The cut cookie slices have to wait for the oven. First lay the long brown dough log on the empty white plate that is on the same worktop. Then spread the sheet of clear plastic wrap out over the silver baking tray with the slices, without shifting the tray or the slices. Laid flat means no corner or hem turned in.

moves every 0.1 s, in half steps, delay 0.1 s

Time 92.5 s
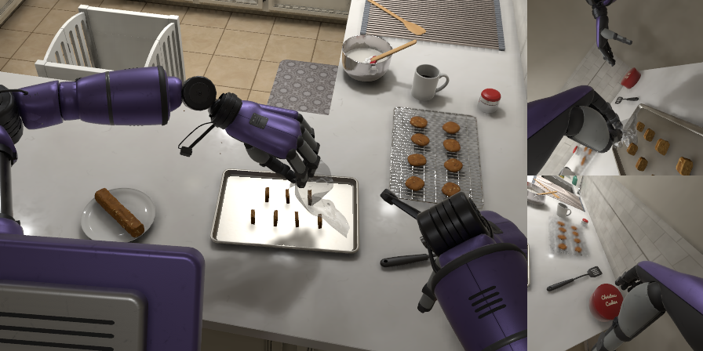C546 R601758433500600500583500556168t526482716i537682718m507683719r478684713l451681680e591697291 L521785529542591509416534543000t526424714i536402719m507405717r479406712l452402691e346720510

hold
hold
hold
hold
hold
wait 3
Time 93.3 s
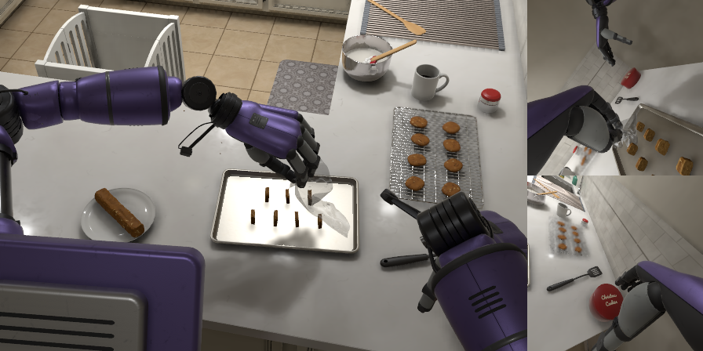C546 R601758433500600500583500556168t526482716i537682718m507683719r478684713l451681680e591697291 L521785529542591509416534542000t526424714i536402719m507405717r479406712l452402691e347720510

hold
hold
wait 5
L490496497
L482498497
L472498496
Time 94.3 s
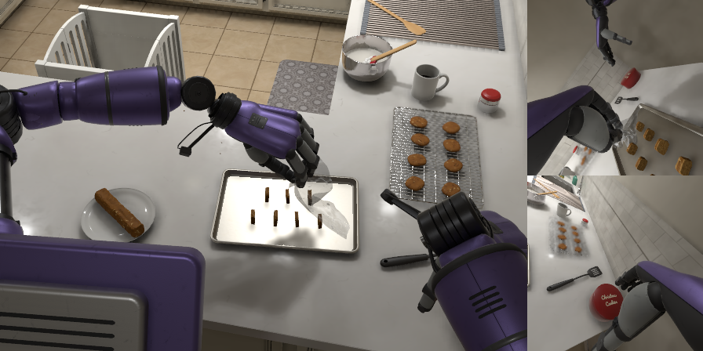C546 R602758433500600500583500556168t526482716i537682718m507683719r478684713l451681680e591697291 L520785529542591509416534542000t526424714i536402719m507405717r479406712l452402691e346720510

L462500493
L459502492
L458504494498498501500
L462508493496498505500
L464514494496496507500
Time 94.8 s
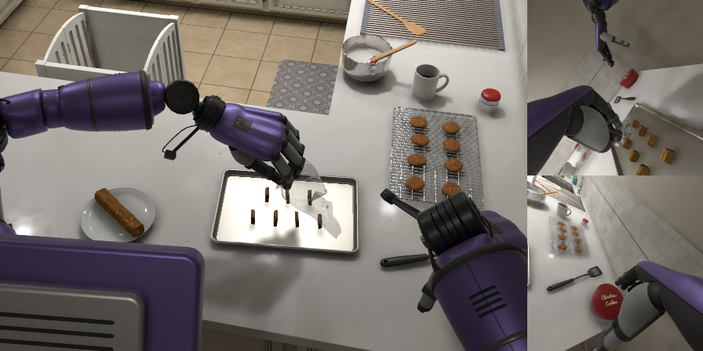C546 R601758433500600500583500556168t526482716i537682718m507683719r478684713l451681680e591697291 L512786528542590509416535542000t526424714i536402719m507405717r479406712l452402691e337726507

L467514492496496507500
L469514491496496507500
L476510495496496507500
L485506495
hold
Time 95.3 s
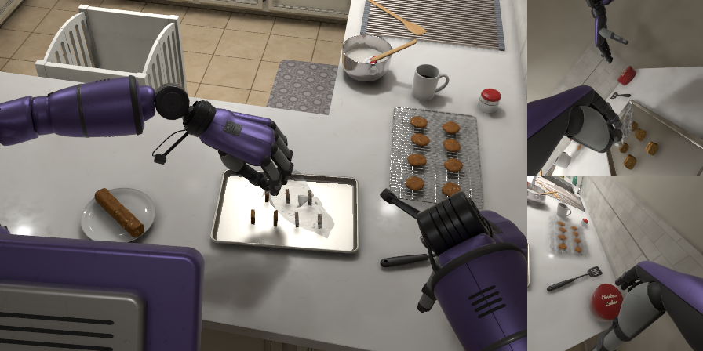C546 R601758433500600500583500556168t526482716i537682718m507683719r478684713l451681680e591697291 L504790527537593508413532537000t526424714i536402719m507405717r479406712l452402691e331729505

L495498496499500502500
hold
hold
hold
hold
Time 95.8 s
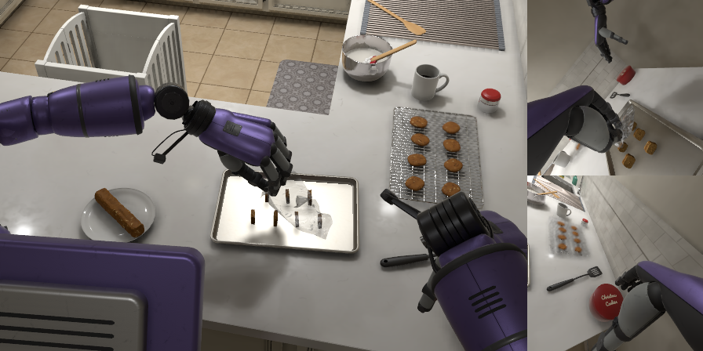C546 R602758433500600500583500556168t526482716i537682718m507683719r478684713l451681680e591697291 L503791527536593507412531536000t526424714i536402719m507405717r479406712l452402691e331729505

hold
hold
hold
hold
hold
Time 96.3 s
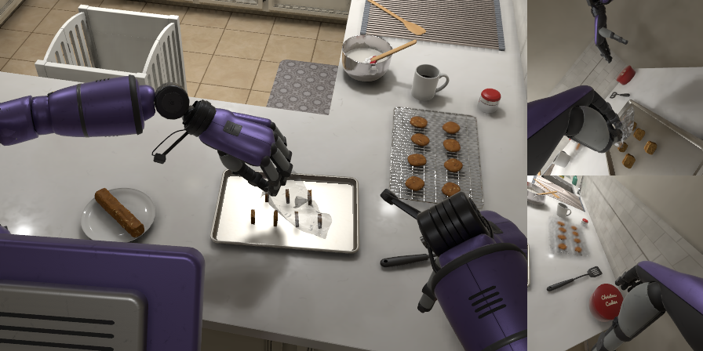C546 R602758433500600500583500556168t526482716i537682718m507683719r478684713l451681680e591697291 L503791527536593507412531536000t526424714i536402719m507405717r479406712l452402691e331729505

hold
hold
hold
hold
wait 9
L501490498
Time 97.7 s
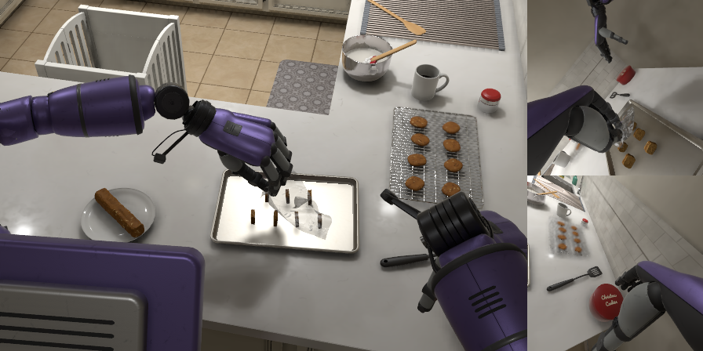C546 R602758433500600500583500556168t526482716i537682718m507683719r478684713l451681680e591697291 L503791527536593507412531536000t526424714i536402719m507405717r479406712l452402691e331729505

L507482498
L515468498
L519460499
L523452500
L525450501
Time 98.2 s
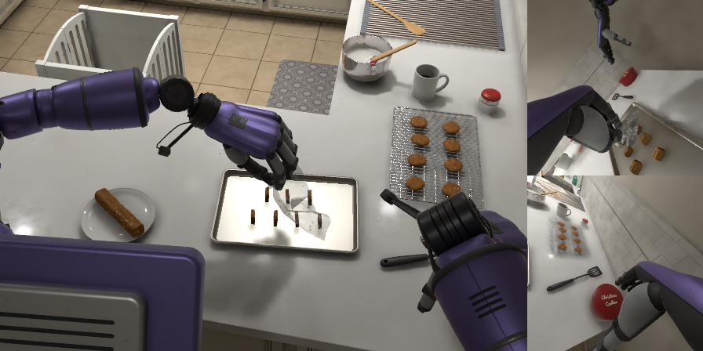C546 R602758433500600500583500556168t526482716i537682718m507683719r478684713l451681680e591697291 L507784527536593507412531536000t526424714i536402719m507405717r479406712l452402691e334726506

L529448502
L530446505
L529444507
L531442507
L533444508501498496500
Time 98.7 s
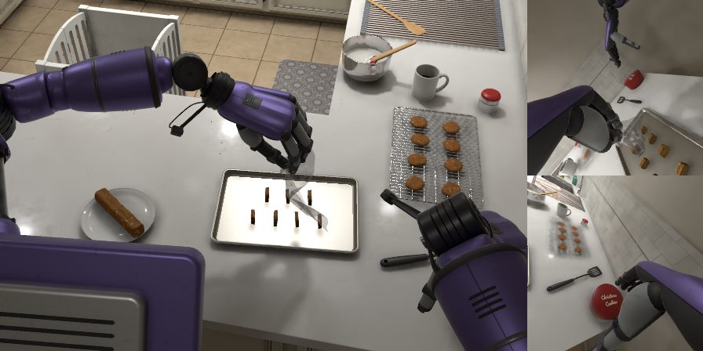C546 R602758433500600500583500555168t526482716i537682718m507683719r478684713l451681680e591697291 L516770529535593507412531537000t526424714i536402719m507405717r479406712l452402691e343717508

L536450511501494496500
L542464514501490496500
L549474519501488496500
L554484522501486496500
L555488525500482494500
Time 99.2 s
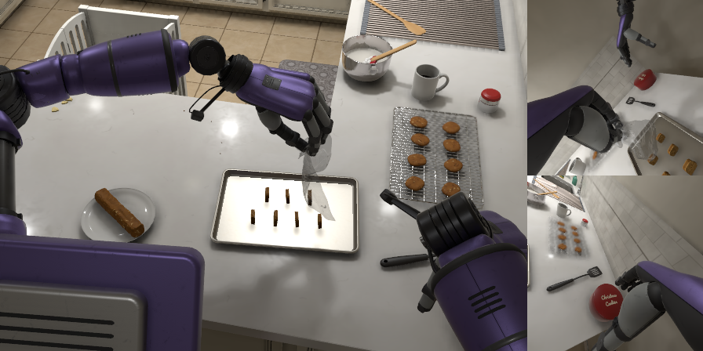C546 R601758433500600500583500555168t526482716i537682718m507683719r478684713l451681680e591697291 L528760533536593508410532530000t526424714i536402719m507405717r479406712l452402691e353707509

L553490524500482492500
L548490522502484492500
L535492517504488493500
L522494509504492493500
L508498502504494495500
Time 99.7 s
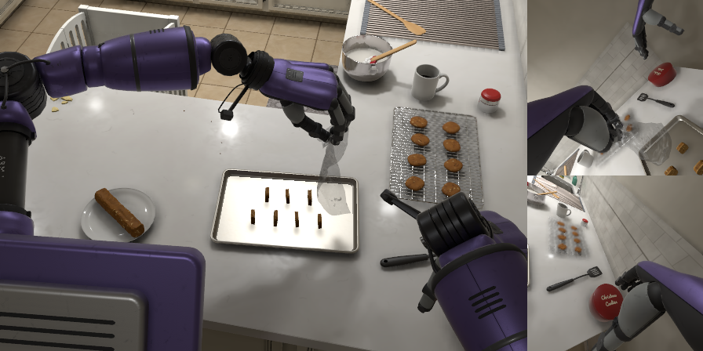C546 R602758433500600500583500555168t526482716i537682718m507683719r478684713l451681680e591696291 L542758540537592512408535518000t526424714i536402719m507405717r479406712l452402691e365699509

hold
hold
L495498496501500498500
L496498499
hold
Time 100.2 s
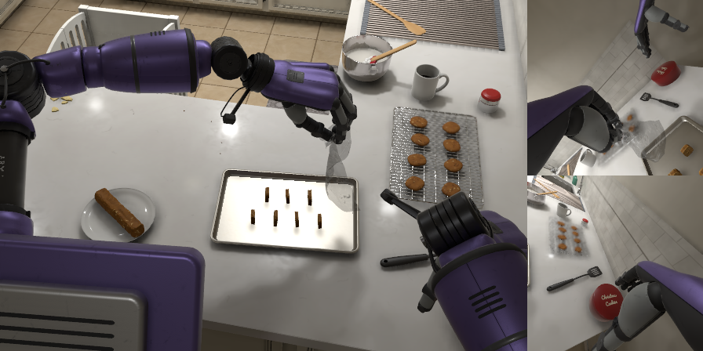C546 R602758433500600500583500556168t526482716i537682718m507683719r478684713l451681680e591697291 L543758540539591513408536517000t526424714i536402719m507405717r479406712l452402691e365698509

hold
hold
hold
L493502496
L490510493
L486520492
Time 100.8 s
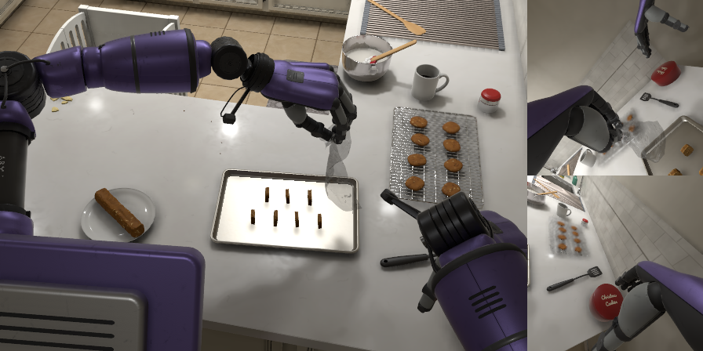C546 R602758433500600500583500556168t526482716i537682718m507683719r478684713l451681680e591697291 L542758540539591513408536517000t526424714i536402719m507405717r479406712l452402691e364699509

L480524490
L474524490
L467520492499502498500
L460514494499502496500
L454510499500500494500
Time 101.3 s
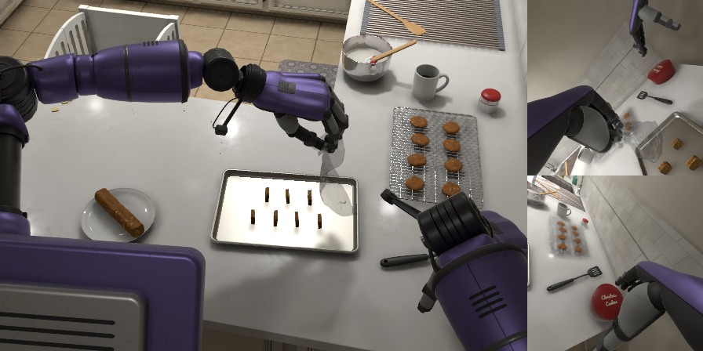C546 R602758433500600500583500556168t526482716i537682718m507683719r478684713l451681680e591697291 L537765538540591513409537517000t526424714i536402719m507405717r479406712l452402691e358703509

L450508500498500491500
L448510499499502489500
L446514501499502489500
L445514503500500487500
L448516501500500487500
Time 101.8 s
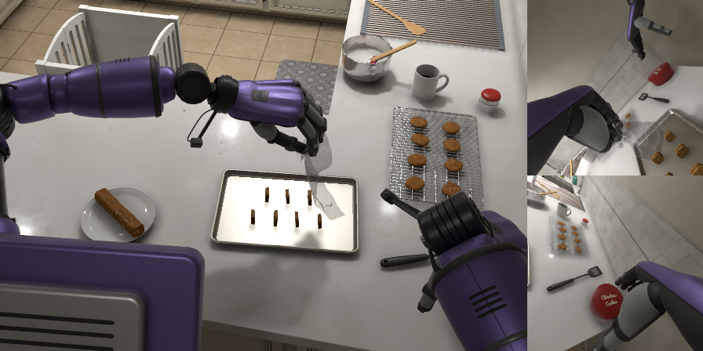C546 R601758433500600500583500556168t526482716i537682718m507683719r478684713l451681680e591697291 L526768539549586514413546518000t526424714i536402719m507405717r479406712l452402691e342717508

L449520497499502489500
L451526496497502489500
L454528495497502489500
L454528495499502489500
L458524494499502489500
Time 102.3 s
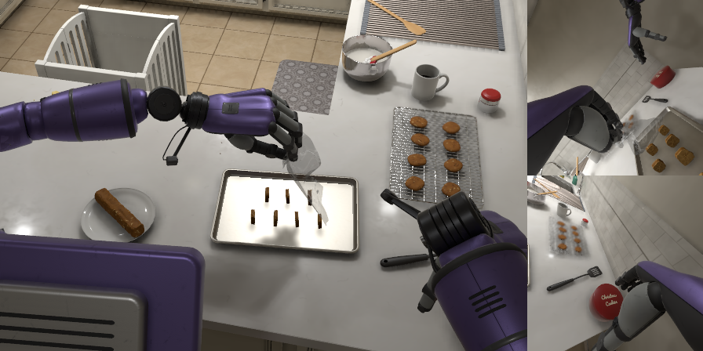C546 R602758433500600500583500556168t526482716i537682718m507683719r478684713l451681680e591697291 L514774539560579515420557518000t526424714i536402719m507405717r479406712l452402691e326735502

L468518495498500493500
L480510496499500498500
L491504495
hold
hold
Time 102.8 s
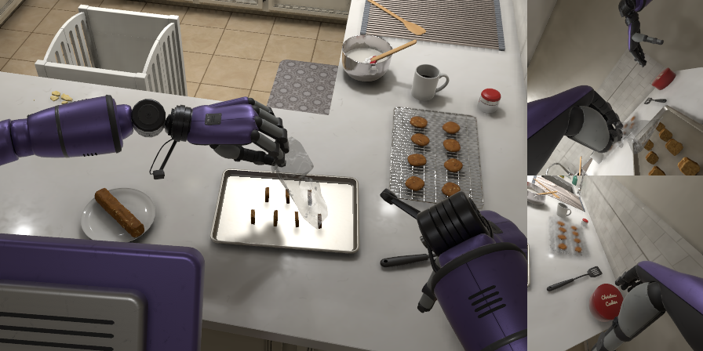C546 R602758433500600500583500556168t526482716i537682718m507683719r478684713l451681680e591697291 L507778538566574515425563519000t526424714i536402719m507405717r479406712l452402691e318742498

hold
hold
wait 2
L498496493
hold
hold
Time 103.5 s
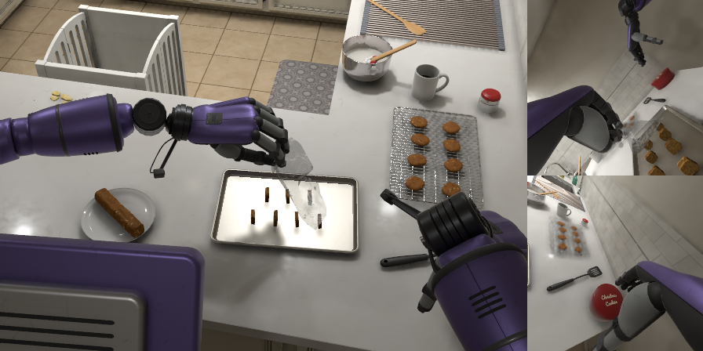C546 R601758433500600500583500556168t526482716i537682718m507683719r478684713l451681680e591697291 L508778538565575515424562518000t526424714i536402719m507405717r479406712l452402691e319741498

hold
hold
L492500491498498499500
L489506486498496499500
L484512483499492502500
L480514482501488502500
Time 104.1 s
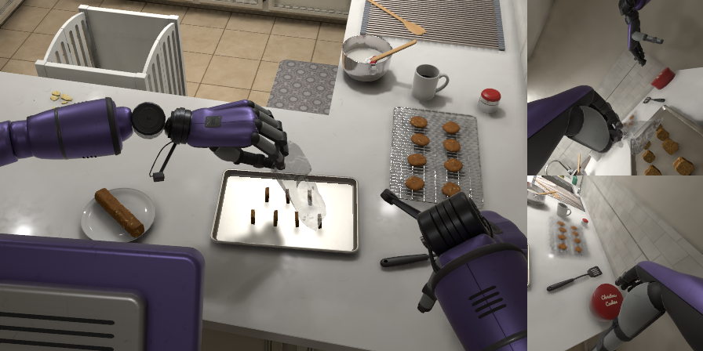C546 R602758433500600500583500556168t526482716i537682718m507683719r478684713l451681680e591697291 L507780537564575516423562516000t526424714i536402719m507405717r479406712l452402691e318742498

L481516480499488502500
L483514480499490502500
L484514483499492504500
L487514481499492504500
L487514480499492502500e514498508
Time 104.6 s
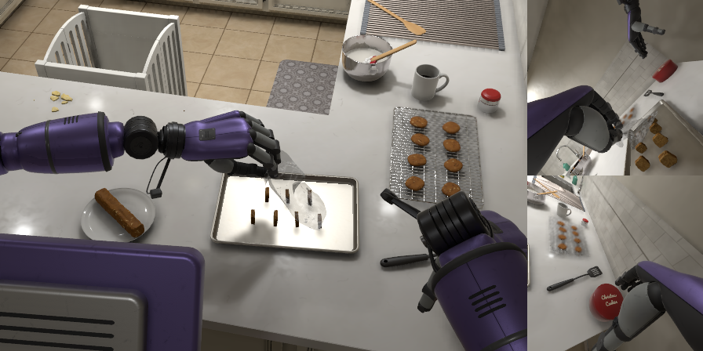C546 R601758433500600500583500556168t526482716i537682718m507683719r478684713l451681680e591697291 L502785534561576522421561508000t526424714i536402719m507405717r479406712l452402691e312746494

L487516480499492502500e514506508
L486514483499490504500
L485518479498490506500
L485524475498488506500
L485526475499488504500
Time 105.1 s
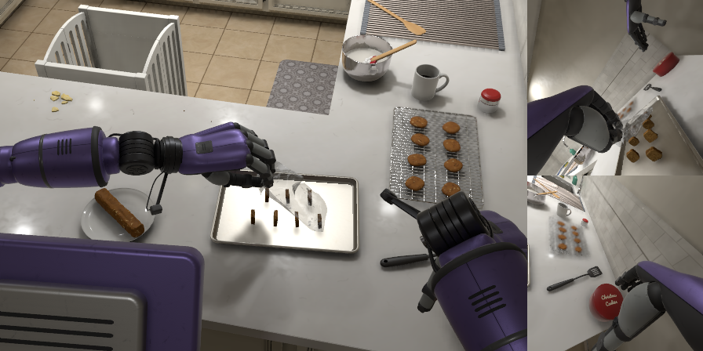C546 R601758433500600500583500556168t526482716i537682718m507683719r478684713l451681680e591696291 L499790530556579527418558499000t526424714i536402719m507405717r479406712l452402691e309752491

L486524477497490503500
L487524480496492505500i499513496
L491520483496494505500
L493514488497496503500t503486495l500501500
L497510491499498502500t503485495r500501500
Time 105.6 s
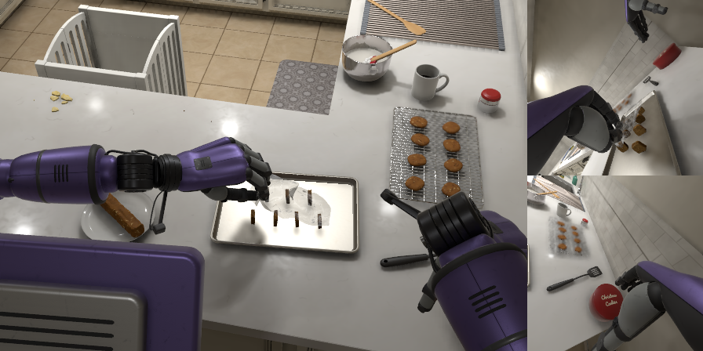C546 R602758433500600500583500556168t526482716i537682718m507683719r478684713l451681680e591696291 L495798525549582531417554488000t526424714i536402719m507406717r479406712l452402691e307758489

hold
L497500497m500503499
Li499514495l500501500
Lt503485494
Lr500501500
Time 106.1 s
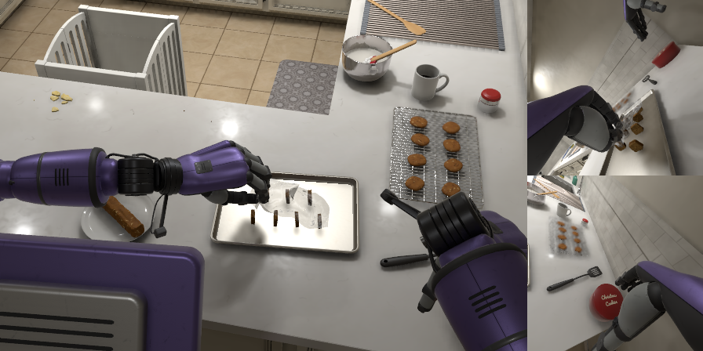C546 R601758433500600500583500556168t526482716i537682718m507683719r478684713l451681680e591696291 L495799524548582531417554488000t526424714i536402719m507405717r479407712l452404691e308758489

hold
hold
L494496500
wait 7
L498494501
L500488506500498500500
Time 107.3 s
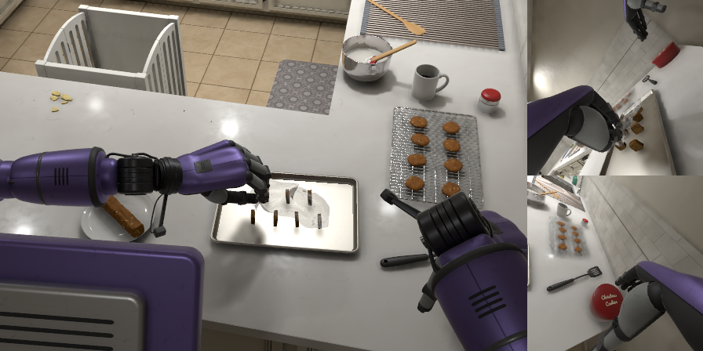C546 R602758433500600500583500556168t526482716i537682718m507683719r478684713l451681680e591696291 L495799524548582531417554488000t526424714i536402719m507406717r479407712l452404691e308758489

L501482511500496500500
L504478514500496500500
L506474516500496500500
L508472517500496500500
L511474514500496500500
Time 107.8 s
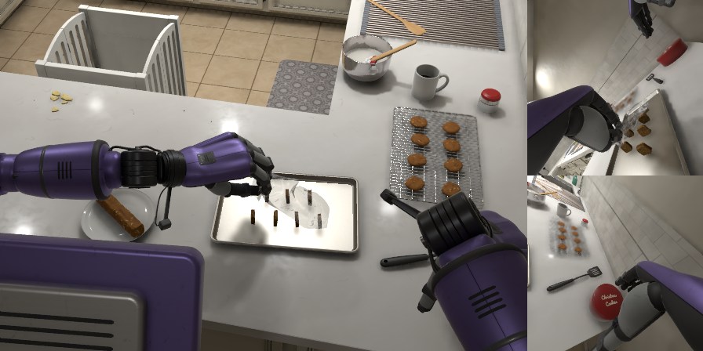C546 R601758433500600500583500556168t526482716i537682718m507683719r478684713l451681680e591696291 L497794528547582532417553485000t526424714i536402719m507406717r479407712l452404691e310756491

L514478508500496500500
L519480506
L522482502502498499500
L525486499501498498500
L523486499501498498500
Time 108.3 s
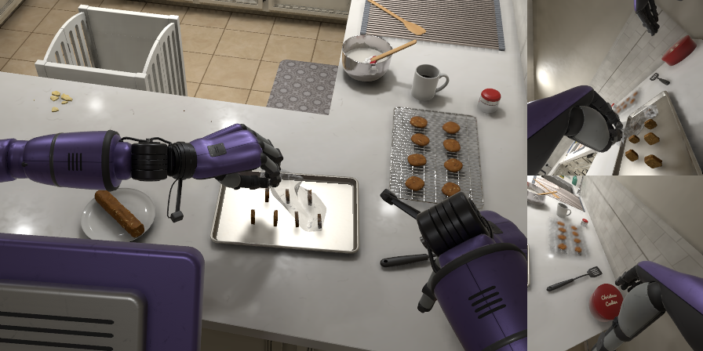C546 R602758433500600500583500556168t526482716i537682718m507683719r478684713l451681680e591696291 L503790530545583533417553482000t526424714i536402719m507406717r479407712l452404691e316747497

L515488498
L507490498
hold
hold
hold
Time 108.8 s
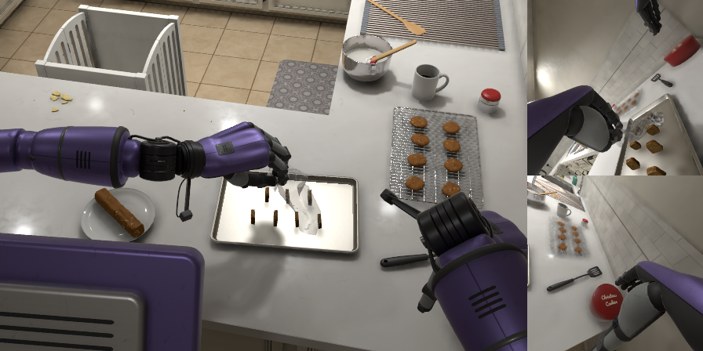C546 R601758433500600500583500556168t526482716i537682718m507683719r478684713l451681680e591696291 L507789530545583534417553482000t526424714i536402719m507406717r479407712l452404691e321740500

hold
hold
L494494500
hold
hold
L496496501
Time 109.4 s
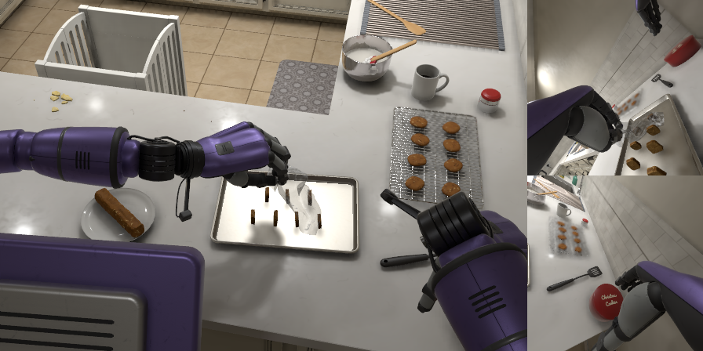C546 R601758433500600500583500556168t526482716i537682718m507683719r478684713l451681680e591696291 L507788530546582534417553482000t526424714i536402719m507406717r479407712l452404691e321741500

hold
hold
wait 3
Rt501500500i500501500
Rt536522504i501512495m500507499r500502500
Rt587572491i505539480m500525495r498516495l498504498
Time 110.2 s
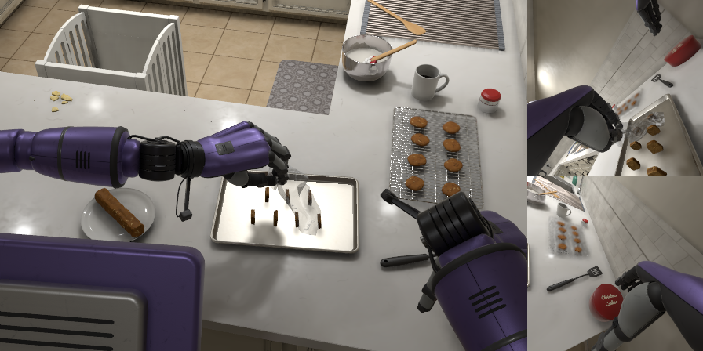C546 R602758433500600500583500556168t528482717i537682718m507683719r478684713l451681680e591696291 L507788530546582534417553482000t526424714i536402719m507406717r479407712l452404691e321740500

Rt599622459i508556465m500551487r496529489l491514490
Rt552647426i508555457m501563472r493553470l484527478
Rt487623427i505532470m501552467r494542473l484527475
Rt463571457m501521483l488520480
Rt482523484i500500499m500508491r499509492l494508490
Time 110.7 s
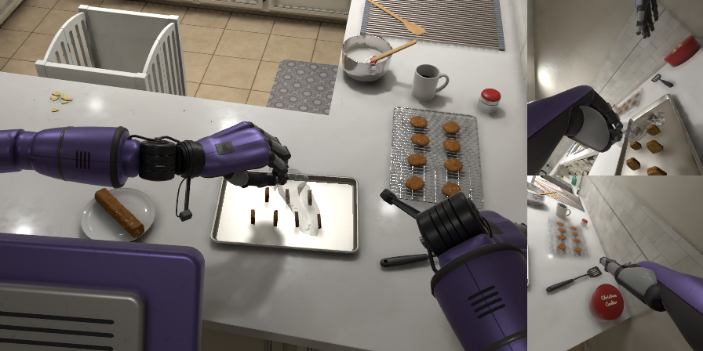C546 R602758433500600500583500555062t619665639i546745678m508761686r471741683l435706661e591696291 L507788530546582534417553482000t526424714i536402719m507406717r479407712l452404691e321740500

Rt493499504i493482516m499485512r499500500
Rt493474518i484435540m498417535r501460523l501485512
Rt476451522i485382538m500340503r507369520l511422525
Rt458433510i494378516m504345433r512338454l524373485
Rt446433491i500423499m505416419r510388410l525390434
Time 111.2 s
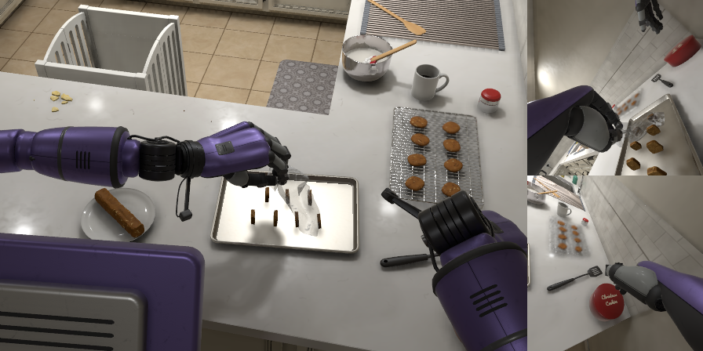C546 R601758433499600499583501556000t587639654i528643726m506623706r475642707l436647687e590696291 L507788530546582534417553482000t526424714i536402719m507406717r479407712l452404691e321740500

Rt462454488i501472495m503480453r505464433l530455429
Rt481477493i500493498r501496479l508495463
Rt493493497m500499496r501498494l497501489
Rt495495497i500496499m500499496r500501492l500501494
Ri500497499m500499496l501500496
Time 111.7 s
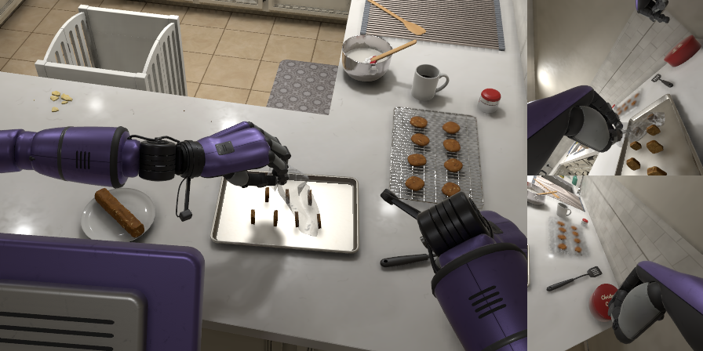C546 R602758433500600500583500556000t540580643i529590720m511576635r483569620l460569608e591696291 L507788530546582534417553482000t526424714i536402719m507406717r479407712l452404691e321740500

Ri500497499m500500496
R493500504502496499500i500497499 L494488500
R486506513505492497500i500497499 L494480500
R474512526510486495500 L493464502
R463516535515480492500i501495498 L495448503
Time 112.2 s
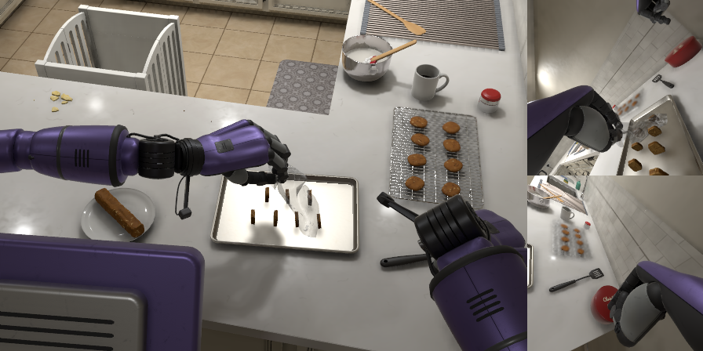C546 R600759435501600502581498559000t537577641i530585718m511576631r483570616l461568604e591697291 L507786530546582534417553482000t526424714i536402719m507406717r479407712l452404691e321741500

R458520544518476489500i500499500 L496438505
R457524548520474489500i500497500 L498434506
R457526548522474490500i500500501 L507434506
R457524548524472490500 L514434508
R457524546524472490500i500502501 L522432509e551418524
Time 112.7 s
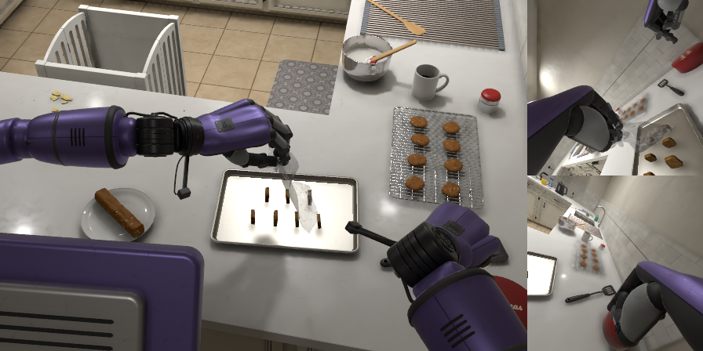C546 R590765449510598519564479574000t537577640i531581717m511576631r483570616l461568604e594704290 L508770532546583533417553482000t526424714i536402719m507406717r479407712l452404691e322738500

R457524546523472492500 L527436508
R457526548523472492500 L537450509498498499500
R458526550523472492500 L549462512496500501500
R459526548523474492500 L559476513491502502500
R459526548523474492500 L566488517489500503500
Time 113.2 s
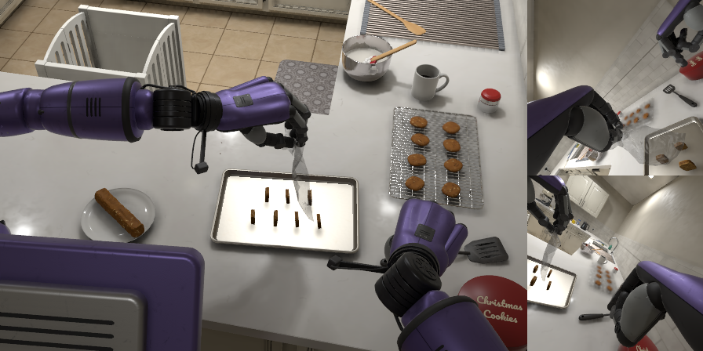C546 R579772464511592538540460583000t537577640i530584718m511576631r483570616l461568604e597717290 L520757535544585530416550480000t526424714i536402719m507406717r479407712l452404691e332719504

R459526548524472490500 L570496518487500502500e608406515
R461526549524472490500 L572494517487500502500e611420512
R461526547523474492500 L568494516487500500500
R462524543521476492500 L564494517490500499500
R471518533518480495500 L548496514492500498500
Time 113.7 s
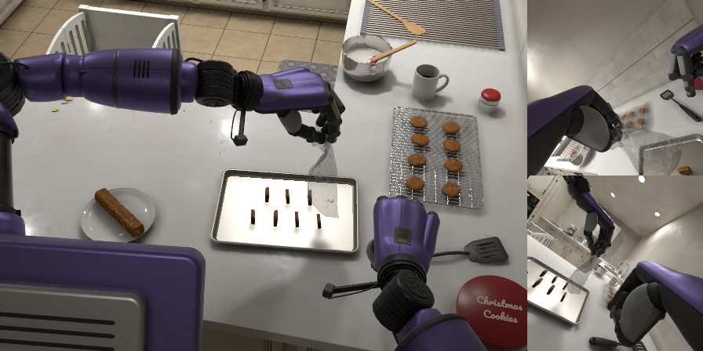C546 R569778478508584554517445582000t537577640i530584718m511576631r483570616l461568604e597732293 L538757538539591517413542476000t526424714i536402719m507405717r479407712l452404691e355696506

R481510523513486498500 L530496511497498497500
R490504512509494498500 L513496506499498496500
hold
R497496497504500501500
hold
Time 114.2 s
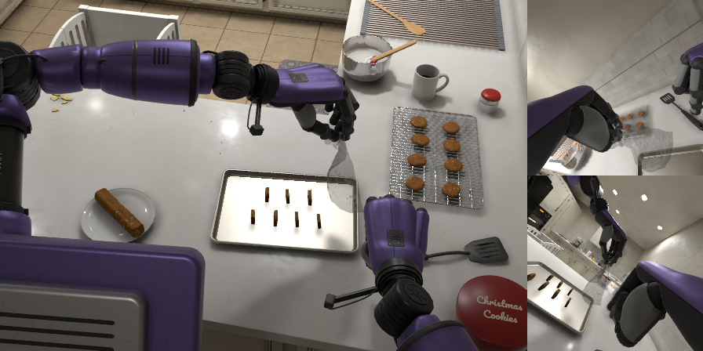C546 R565781484505578562506438578000t537577640i530584718m511576631r483570616l461568604e596741295 L546756539538592511412540474000t526424714i536402719m507405717r479407712l452404691e365690506

L496500499
R496500499
hold
R492498498 L497502497
hold
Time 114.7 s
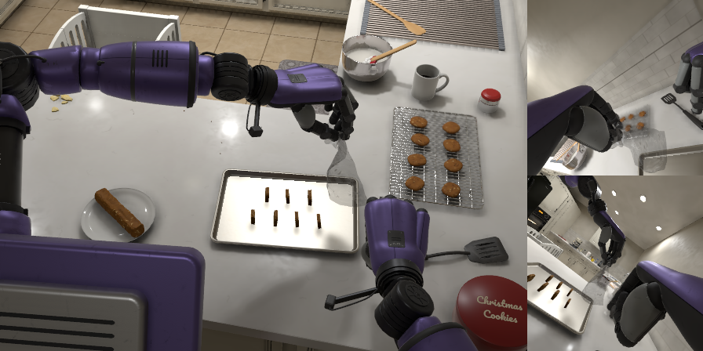C546 R565781484505578563506437577000t537577640i530584718m511576631r483570616l461568604e597743295 L546756540539591512413541474000t526424714i536402719m507405717r479407712l452404691e364691506

hold
hold
hold
hold
L497498497
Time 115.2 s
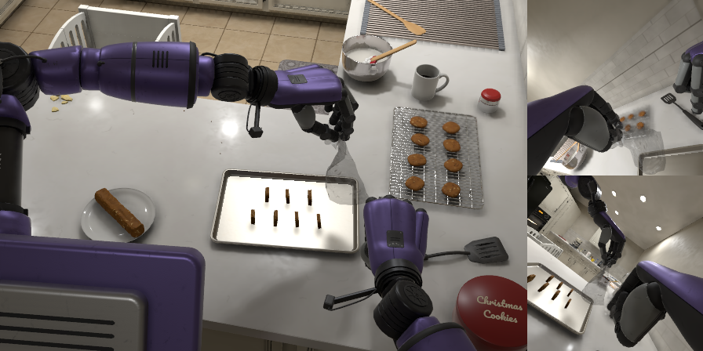C546 R565780484505578563506437577000t537577640i530584718m511576631r483570616l461568604e597743295 L546757540539591512413541474000t526424714i536402719m507405717r479407712l452404691e364691506

hold
L502502499
L508506500
L518514503
L525520507
L523526507
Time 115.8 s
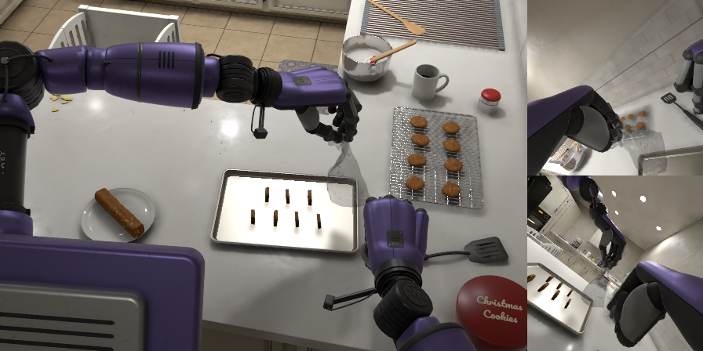C546 R565780484505578563506437577000t537577640i530584718m511576631r483570616l461568604e597743295 L549759541539591512412541474000t526424714i536402719m507405717r479407712l452404691e367690506

L513528504
L498530501
L482530497
L469532491
L462530487
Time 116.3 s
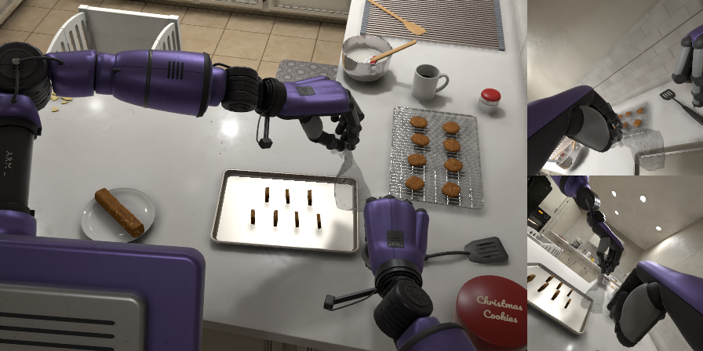C546 R565780484505578563506437577000t537577640i530584718m511576631r483570616l461568604e597743295 L550768541539591512413541474000t526424714i536402719m507405717r479407712l452404691e371692507

L457528483
L456528481
L454528480500500500500
L452530480498500499500
L450530477499500498500
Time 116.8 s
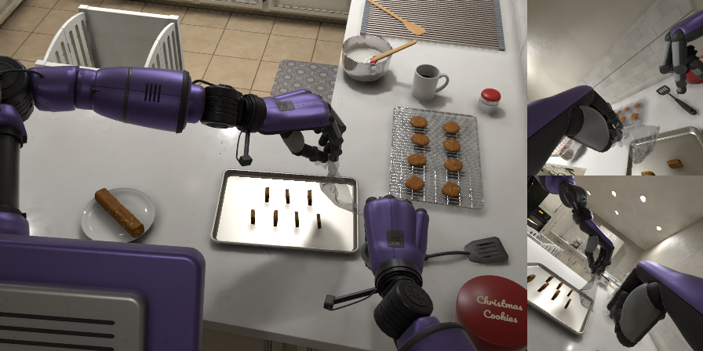C546 R565780484505578563506437577000t537577640i530584718m511576631r483570616l461568604e597743295 L539775538541590514414543474000t526424714i536402719m507405717r479407712l452404691e358702509

L452530478499498496500
L454528478500498494500
L458524479500500494500
L465520483501500496500
L476514489
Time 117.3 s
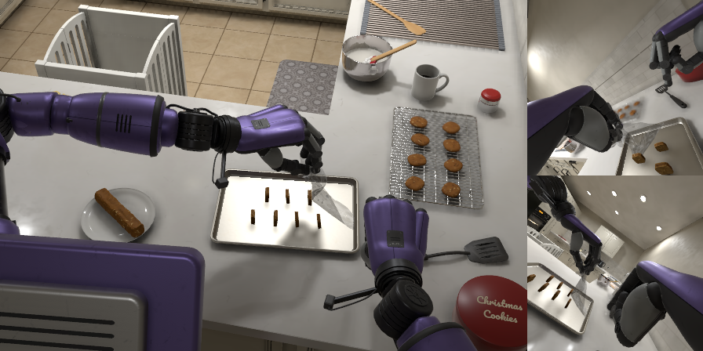C546 R565780484505578563506437577000t537577640i530584718m511576631r483570616l461568604e597743295 L528781533547587517418550472000t526424714i536402719m507405717r479408712l452404691e343719508

hold
L497500497498502501500
hold
hold
hold
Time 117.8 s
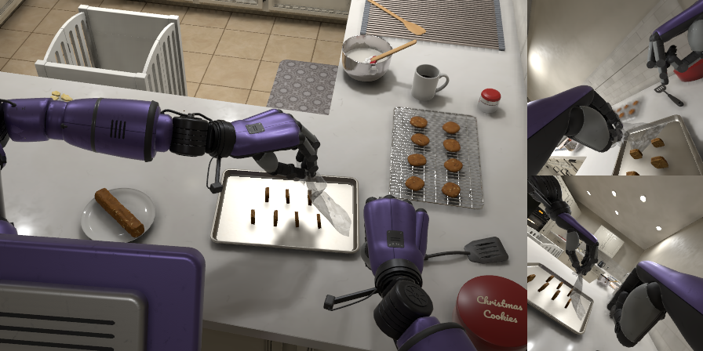C546 R565781484505578563506437577000t537577640i530584718m511576631r483570616l461568604e597743295 L526783532548586516418550472000t526424714i536402719m507405717r479407712l452404691e339722508

hold
L498498499
hold
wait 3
Rt503503502i498510503m500500501
Rt524524512i496555508m499499526r500498511l500499502
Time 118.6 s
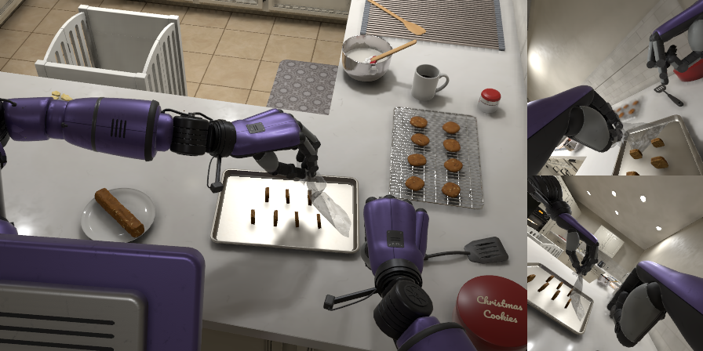C546 R565780484505578563506437577000t537577640i530584718m511576631r483570616l461568604e597743295 L526783532547587516418550472000t526424714i536402719m507405717r479407712l452404691e340722508

Rt546550514i501610493m496551579r497514558l499497523
Rt552569502i509637458m494643575r491587592l486536569
Rt537571482i517605446m497675518r487664551l470613563
Rt517554470i516557456m502622471r491659487l469636517
Rt497530478i510517482m503545472l482598473
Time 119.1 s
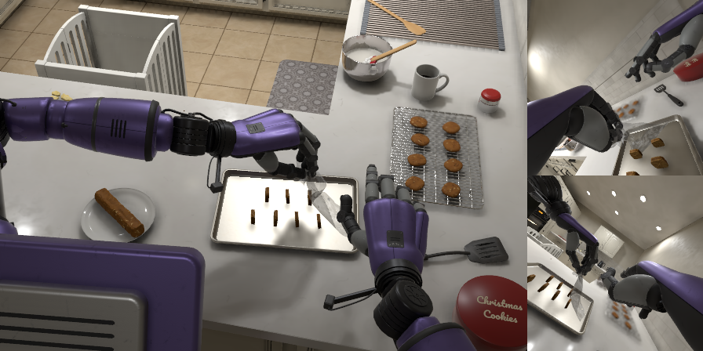C546 R565781484505577563506437577045t600652650i537732690m505715715r472664713l446613679e596743295 L526783532547587516418550472000t526424714i536402719m507405717r479407712l452404691e339722508

Rt492511491i504500499m501506494l497530483
Rt496493510i503491509m500464521r501487511l499506495
Rt492478524i504472522m501367524r505414539l504467521
Rt478467530i505468523m502323457r511336501l520391515
Rt463467524i502465519m502371397r512345416l531364456
